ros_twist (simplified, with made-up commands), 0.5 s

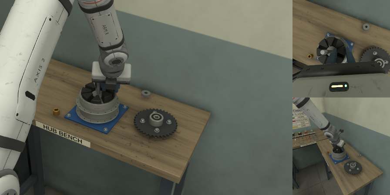R 643 229 928, 36 31 -88, 64 -77 -1, 28. Camera -81 -366 1581, 69 43 -59, 59 -80 11

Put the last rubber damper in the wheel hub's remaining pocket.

twist: {linear: {x: 0.002, y: 0.001, z: 0.001}, angular: {x: 0.01, y: -0.01, z: 0.00}}
gripper: {position: 0.023}
